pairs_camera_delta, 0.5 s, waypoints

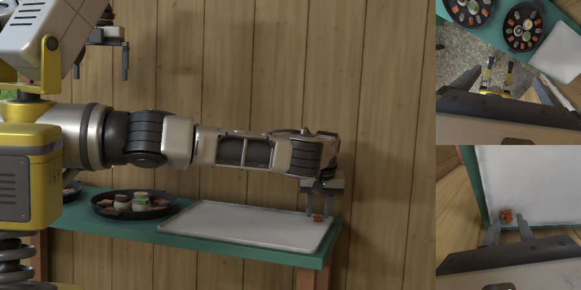R 265 178 1451, 0 87 50, -100 -5 8, 35. L -292 -173 1359, -3 99 16, 100 4 -6, 110. Base. Camera 422, 3 -99 -16

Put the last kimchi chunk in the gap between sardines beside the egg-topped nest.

R: position x=+0 y=+8 z=+1 rotation rx=+0.1 ry=+0.2 rz=+0.0 grip=-7 | L: position x=+0 y=+0 z=+0 | base forward=+0 left=+0 turn_left=+0.0
